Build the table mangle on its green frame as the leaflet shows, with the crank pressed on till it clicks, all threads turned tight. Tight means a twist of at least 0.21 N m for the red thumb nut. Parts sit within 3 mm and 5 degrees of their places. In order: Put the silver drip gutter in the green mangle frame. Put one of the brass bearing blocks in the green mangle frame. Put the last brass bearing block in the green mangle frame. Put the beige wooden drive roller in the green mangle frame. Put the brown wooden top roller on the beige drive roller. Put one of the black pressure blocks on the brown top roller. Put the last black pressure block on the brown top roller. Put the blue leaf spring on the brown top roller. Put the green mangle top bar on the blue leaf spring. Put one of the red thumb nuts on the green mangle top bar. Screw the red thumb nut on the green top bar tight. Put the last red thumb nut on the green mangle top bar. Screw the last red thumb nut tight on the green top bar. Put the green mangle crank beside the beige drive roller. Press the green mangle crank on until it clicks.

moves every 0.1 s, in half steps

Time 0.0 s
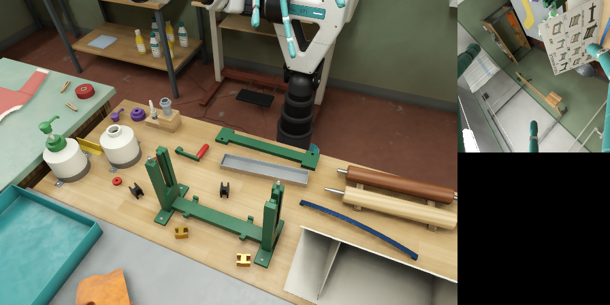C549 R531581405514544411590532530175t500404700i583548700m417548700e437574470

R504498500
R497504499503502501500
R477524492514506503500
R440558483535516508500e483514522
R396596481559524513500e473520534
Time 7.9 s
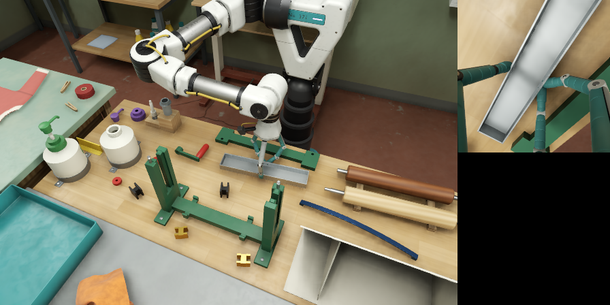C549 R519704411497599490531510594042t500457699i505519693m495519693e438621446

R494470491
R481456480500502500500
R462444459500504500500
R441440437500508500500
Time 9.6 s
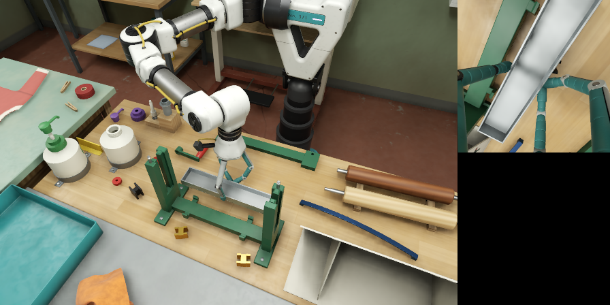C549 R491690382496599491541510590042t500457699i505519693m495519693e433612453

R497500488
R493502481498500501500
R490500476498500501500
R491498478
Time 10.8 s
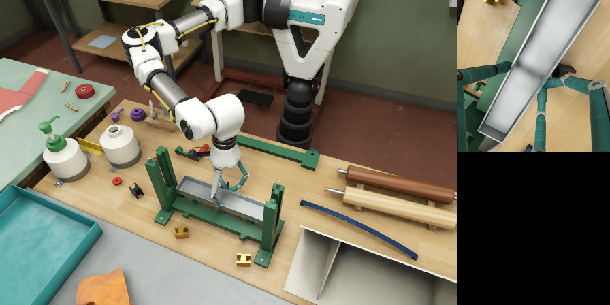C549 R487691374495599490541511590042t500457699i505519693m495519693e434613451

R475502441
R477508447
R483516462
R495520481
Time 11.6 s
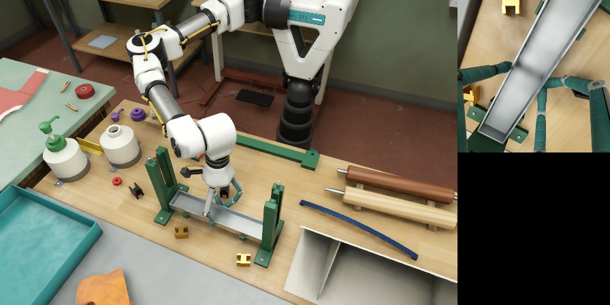C549 R483697365495599490541511590042t500457699i505519693m495519693e438616447

hold
hold
Rt500538490i483482491m517482491
Rt500521496i501493500m499494500
R503496501t500500501i525507506m475507506
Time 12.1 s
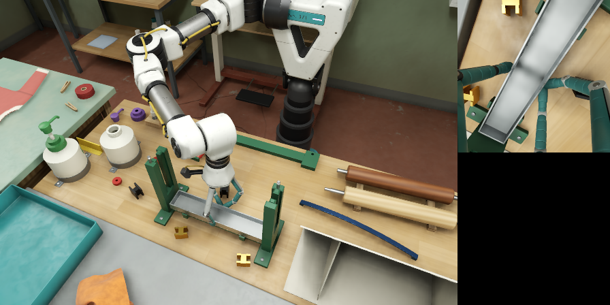C549 R483697365495599489541511590044t500458698i505521693m495521693e438616447

R503494501t500492501i535511506m466511506
R503488501t500490502i537512505m464511505
R503478501t500492501i522500501m479500501
R499458496500498500500t500498500i507495500m493495500
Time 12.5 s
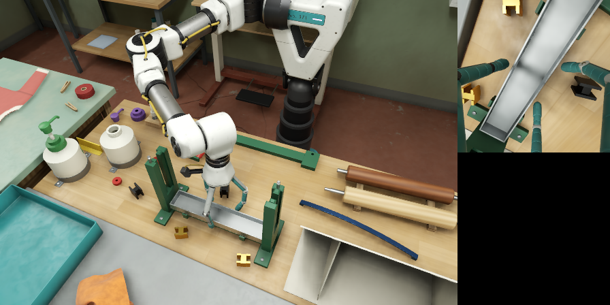C549 R483695365495599490541511590093t500448700i544531700m456530700e437615447

R496442489499494496500i500494500m500495500
R482434471495486493500t500502500i497498500
R467440455493476488500t500501500
R445454442492466484500
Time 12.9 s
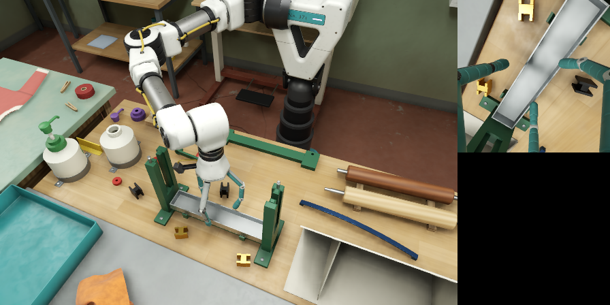C549 R481686361500599488536512593088t500450700i544525700m456526700e437612447

R423472440491460482500t500502500i498499500m502499500
R405494451497458475500t500508500i493496500m507496500
R397514468505456468500t500512500i490494500m510494500
R404532486510458460500t500512500i490494500m510494500
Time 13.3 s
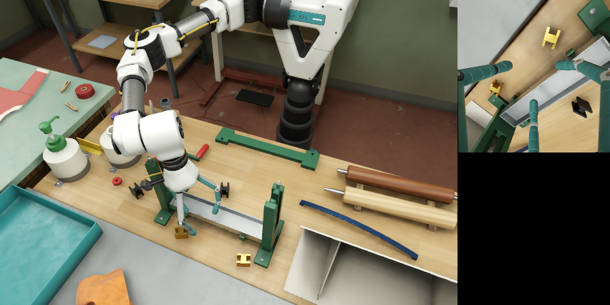C549 R467684352516598488515510598073t500458700i538522700m462522700e436615448

R416544501512462454500t500512500i490494500m510494500
R436544508512468459500t500506500i491495500m510494500
R454536509510476466500t500506500i495498500m505497500
R474524510506484478500t500503499
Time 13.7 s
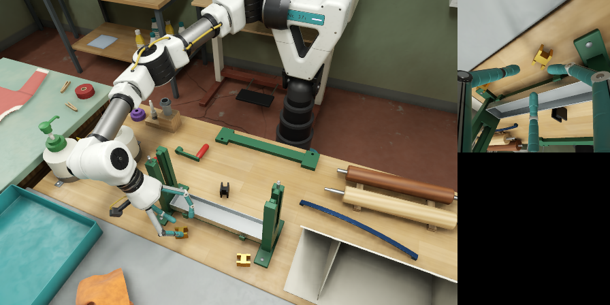C549 R457691353541591501496501600049t500469700i527515700m474515700e443623442

Rt500509498i491495498m508495498
Rt500501500i498499500m501499500
hold
Rt500496501m497502501
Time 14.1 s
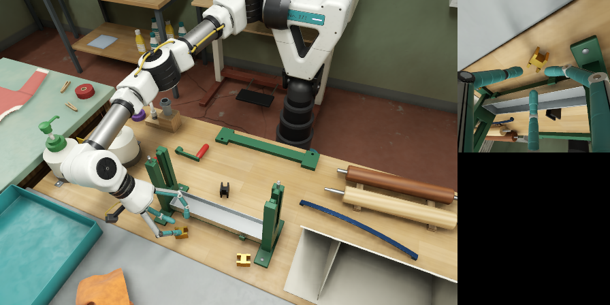C549 R455692354545589503493500600042t500473699i523514699m476514699e446624439

R503498501500500500500
Ri501500500
hold
hold
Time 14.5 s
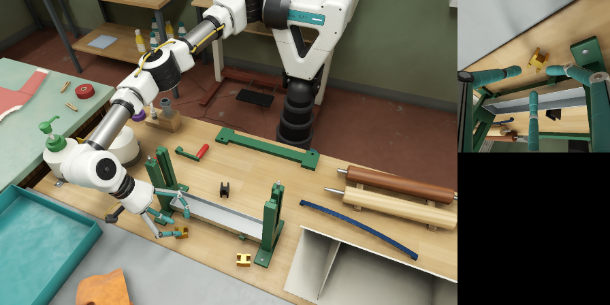C549 R455692354545589503493500600044t500471700i525514700m475514700e446624439

R504510505
R502524506
R503542507500498500500
R502550506
